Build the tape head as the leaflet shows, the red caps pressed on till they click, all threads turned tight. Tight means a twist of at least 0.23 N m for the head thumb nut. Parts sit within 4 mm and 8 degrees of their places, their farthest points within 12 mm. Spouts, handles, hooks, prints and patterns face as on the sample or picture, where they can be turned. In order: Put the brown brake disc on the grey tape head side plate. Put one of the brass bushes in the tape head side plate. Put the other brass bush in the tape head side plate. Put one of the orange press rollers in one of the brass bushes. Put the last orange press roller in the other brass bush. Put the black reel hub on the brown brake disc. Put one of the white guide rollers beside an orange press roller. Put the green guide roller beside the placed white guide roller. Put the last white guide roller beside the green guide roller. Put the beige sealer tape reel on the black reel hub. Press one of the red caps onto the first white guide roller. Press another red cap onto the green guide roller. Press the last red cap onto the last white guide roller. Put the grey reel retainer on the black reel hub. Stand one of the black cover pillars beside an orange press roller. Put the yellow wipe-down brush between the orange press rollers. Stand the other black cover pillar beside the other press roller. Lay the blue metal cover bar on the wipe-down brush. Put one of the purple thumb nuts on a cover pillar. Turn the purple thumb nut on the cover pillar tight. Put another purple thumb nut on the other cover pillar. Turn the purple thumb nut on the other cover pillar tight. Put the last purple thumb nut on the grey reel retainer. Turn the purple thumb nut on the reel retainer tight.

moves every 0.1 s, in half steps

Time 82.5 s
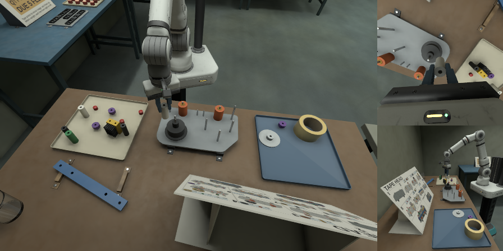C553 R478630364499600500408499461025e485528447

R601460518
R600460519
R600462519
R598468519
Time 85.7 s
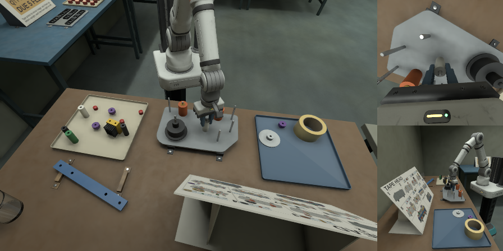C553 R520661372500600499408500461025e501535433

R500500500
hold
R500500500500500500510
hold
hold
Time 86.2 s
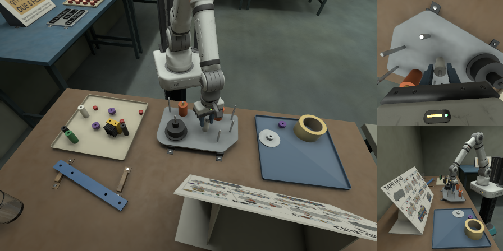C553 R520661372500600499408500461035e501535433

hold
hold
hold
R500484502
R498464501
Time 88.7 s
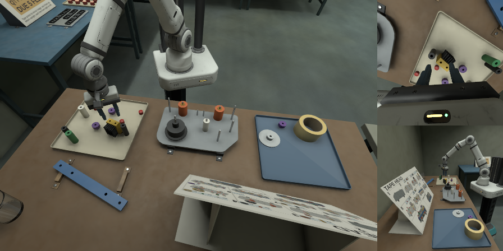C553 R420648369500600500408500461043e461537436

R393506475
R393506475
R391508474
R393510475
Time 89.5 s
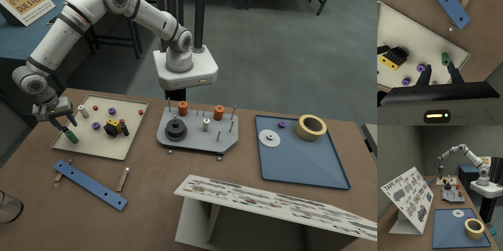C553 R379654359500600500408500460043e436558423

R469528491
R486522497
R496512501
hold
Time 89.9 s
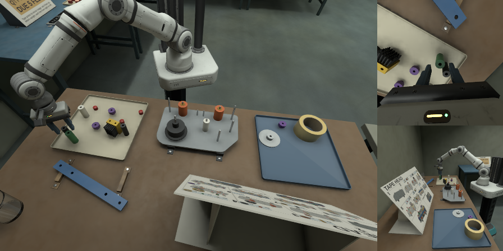C553 R376658358500600500408500460043e432562421

R500500500
hold
R500502500
R500512500
R500524500
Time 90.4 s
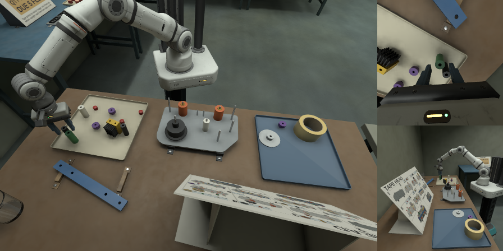C553 R376659358500600500408499460043e432563421

R500536500
R501540502
R500532502
R500522500
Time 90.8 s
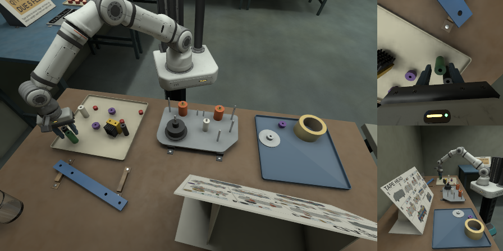C553 R375667358500600500408500460043e431565420

hold
hold
hold
R500500500500502500460
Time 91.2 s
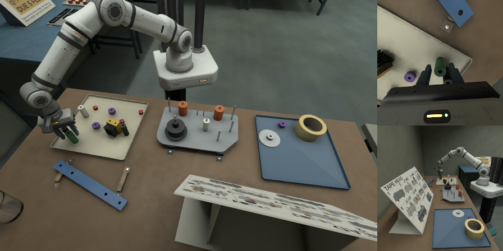C553 R376667358500600500408499460043e431566419

R500500500500502500460
R500500500500500500460
R500500502500500500465
hold
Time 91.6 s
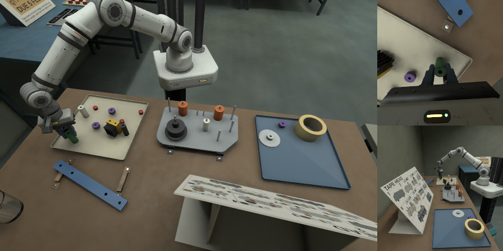C553 R376668358500600500408500461026e431566419

R500500500
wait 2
R500482500
R504462501
R523442499
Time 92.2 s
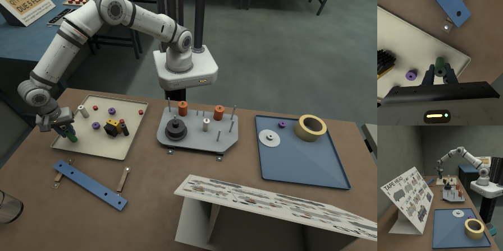C553 R376665358500600500408500461026e431564420

R548434499
R576440499
R598456501
R611470499500502498500
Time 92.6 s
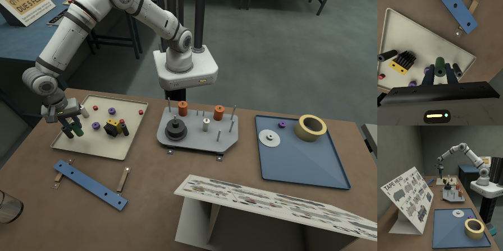C553 R390652358499600499408499461026e442553424

R613476498
R613480498500502498500
R613482500500502500500
R613484500500502500500
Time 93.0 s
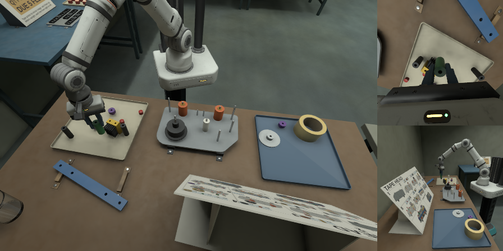C553 R415648358499600499407499463026e455544427

R613484500
R613484500500502498500
R613482500
R613482500500502498500
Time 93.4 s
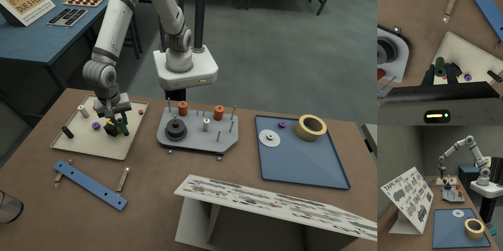C553 R439645358499600499407499464026e467537431

R613484498
R613484498500502500500
R613484498
R613482500500502498500
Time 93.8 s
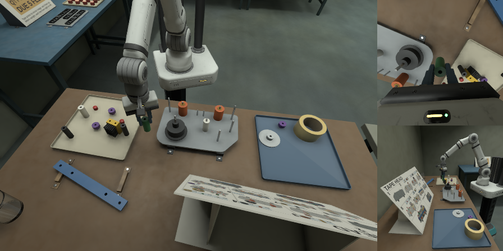C553 R463641357499600499406499465026e478534435

R613482500500502498500
R613482500
R615484500500502498500
R613484500
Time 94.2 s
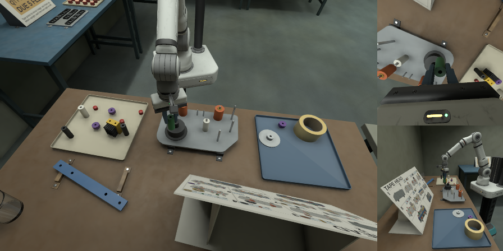C553 R487638357499600500406499466026e487532437

R613484498500502500500
R613484498
R613486498
R609490501500502498500
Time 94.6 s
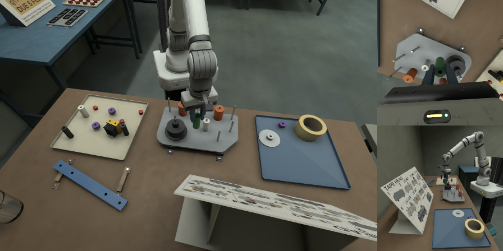C553 R511634357499600499406499467026e495533437

R603496500
R588508500
R568518500
R539522499
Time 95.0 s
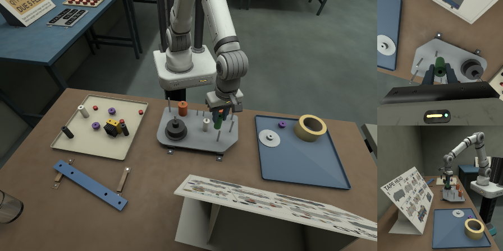C553 R530636357499600500405499468026e503535434

R516522500
R504514501
R500504500500502500500
hold
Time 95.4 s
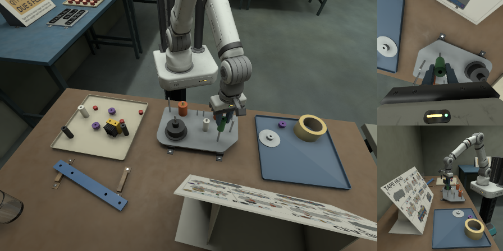C553 R532639356500600500405500469026e504536433

hold
R500504502
R499508504
R499510504498500500500
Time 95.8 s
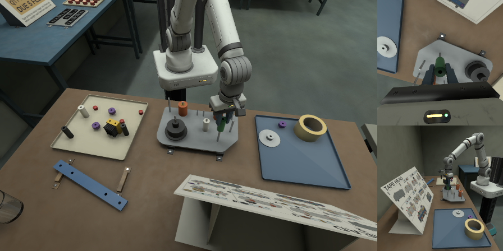C553 R532639357500600500405499469026e504536433

R500508502
R500508500
R500508500
R500508500
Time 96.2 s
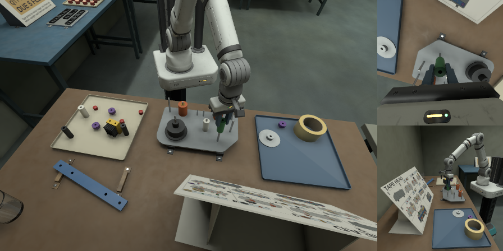C553 R532641357500600499405499469026e504536432

R500508500
hold
hold
hold
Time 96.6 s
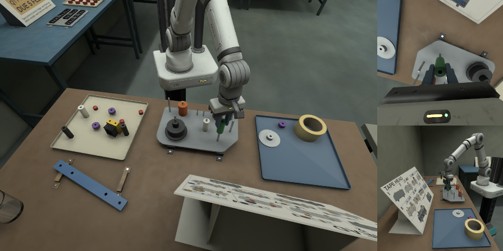C553 R532643357500600499405499469026e504537432

R500512500
R500526500
R500540500
R500546500
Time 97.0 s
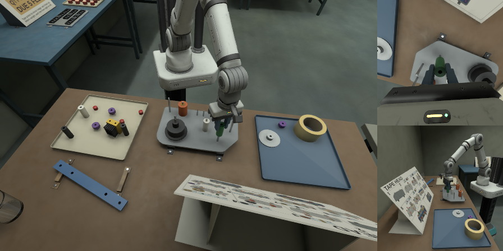C553 R532649357500600499405499469026e505538430

R500546502
R500542502
R500536500
R500532500
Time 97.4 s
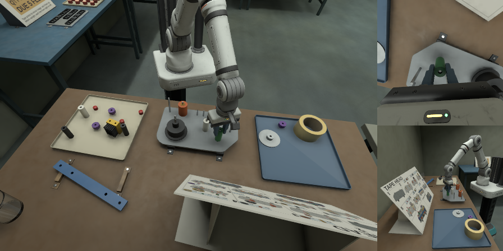C553 R532657357500600499405499469026e507541426

R500526500
R500518500
R500508500
hold
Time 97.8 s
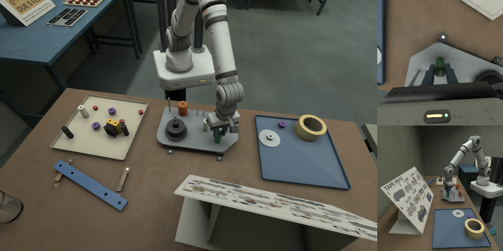C553 R533661357500600499405499469026e507543423

hold
R500500502500500500510
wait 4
R500500500
hold
hold
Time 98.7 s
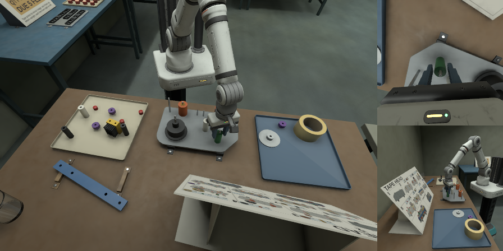C553 R533661357500600499405499469036e508543424

R500482500
R498462500
R494434499
R484418498500500500507
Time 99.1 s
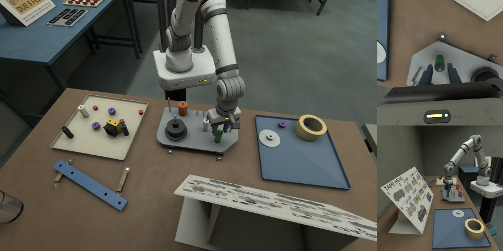C553 R532654357500600499405499469036e506540427

R452426495
R415450492502502500500
R391476491502504500500
R386492494500504500500
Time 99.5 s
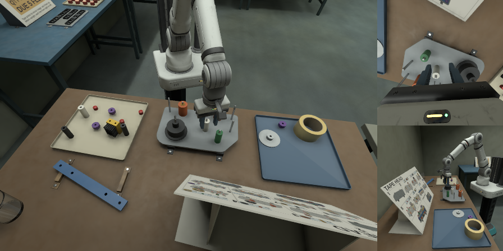C553 R520642356500600499405500470043e498535432

R385500498500504500500
R385504500
R385508502500504502500
R384508506500504502500
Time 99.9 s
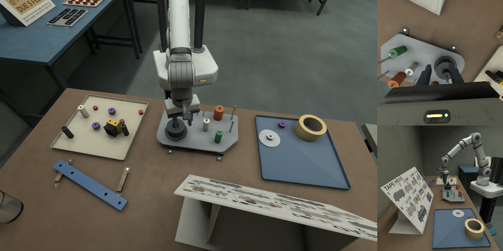C553 R492643355500600499404500473043e488534433

R385506510
R386506512500504500500
R386508514
R387508519500504502500
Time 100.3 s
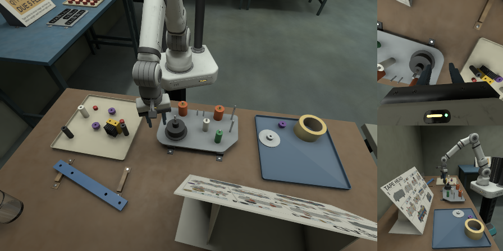C553 R468644358501600499403500475043e479534434

R386508521
R387506525501504502500
R389508527502504500500
R390508530500504500500
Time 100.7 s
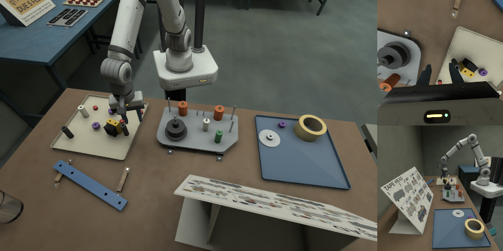C553 R444646363500600500403500478043e470535435

R389506534
R390506538500504502500
R392508540
R393508543501504502500
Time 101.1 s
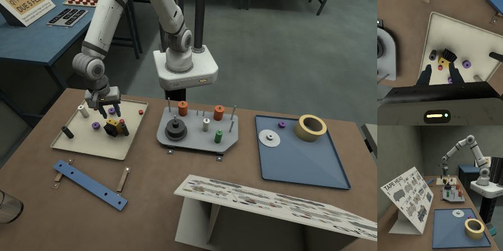C553 R421648371500600499402500480043e460537436

R395506545
R396508549500504500500
R397508552500504500500
R399510554
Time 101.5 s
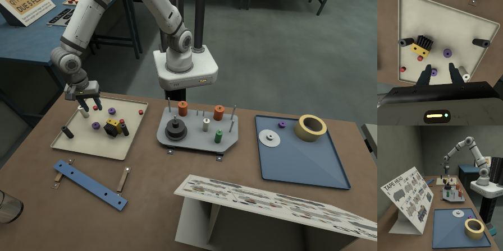C553 R398649381501600500401500483043e449540439

R405514554500502502500
R412518551500504502500
R428526545
R447530533502502500500
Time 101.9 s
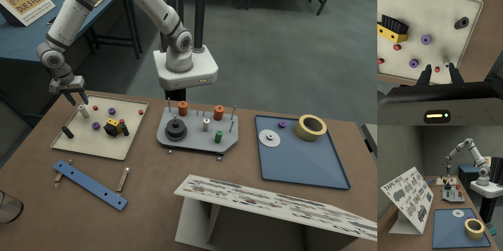C553 R380653392500600499401500485043e439544441

R471530520
R486524509
R495514503
hold
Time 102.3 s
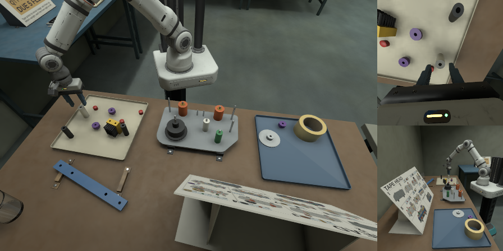C553 R376658395500600500401500485043e435546441

hold
hold
R502510500
R502524500500502502500
R500534500
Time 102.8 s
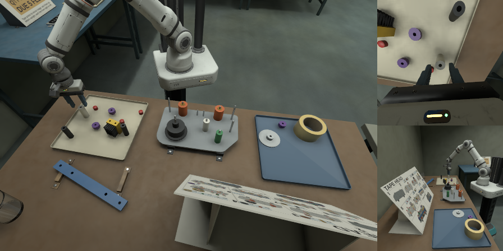C553 R376660395500600500401500485043e434547440

R500538500500500500500
R500530500
R500520500
R500510500
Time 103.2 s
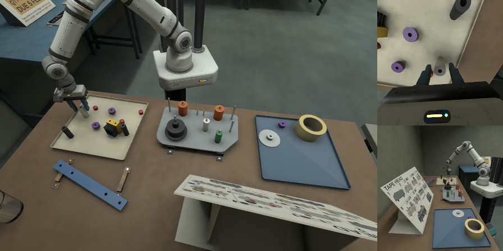C553 R376667395500600500401500486043e432550439

hold
hold
R500498500500500500460
R500498500500500500460
R500500500500500500460
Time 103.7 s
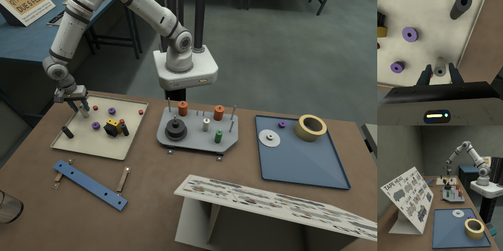C553 R376668395500600500401500486038e432550438

hold
R500500500500500500467
hold
hold
hold
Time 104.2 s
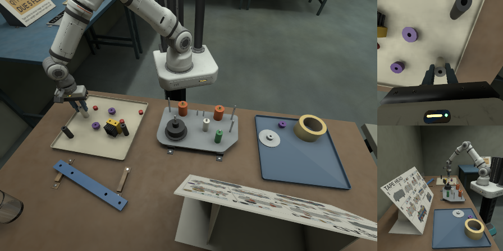C553 R376668395500600500401500486026e432550438

R506482501
R515466499
R540452495
R566450489
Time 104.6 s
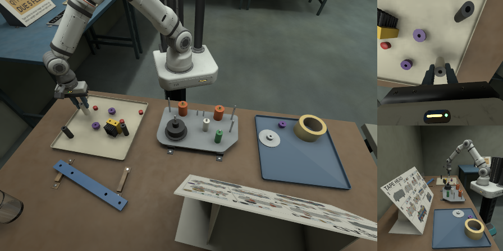C553 R381660394499600500401499486026e436546440

R590454486
R604464485
R610474485
R613480483
